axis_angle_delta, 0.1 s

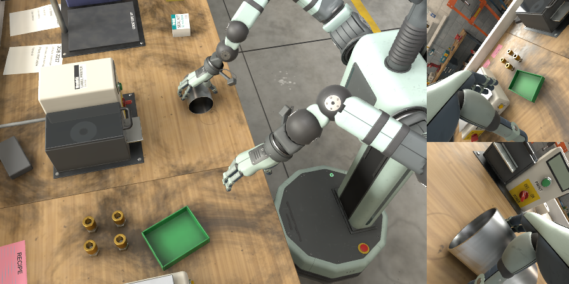R 546 -253 47, 0 -3 -100, 100 0 0, 81, tips 13 -20 99, 17 93 102, 3 99 100, -10 99 97. L 517 221 294, 0 0 -100, -100 0 0, 81, tips 13 10 103, 18 -89 104, 3 -89 105, -11 -90 102. Camera 698 665 1115, -12 -55 -82, -98 21 0

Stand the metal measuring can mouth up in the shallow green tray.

right position: -0.1 0.3 -0.4; rotation: -1.00 -0.01 -0.02 4.2; gripper: 8.0; thumb: 0.0 1.0 0.5; index: 0.1 -0.8 0.3; middle: 0.0 -1.0 0.5; ring: 0.0 -1.0 0.5
left position: 0.0 0.0 0.0
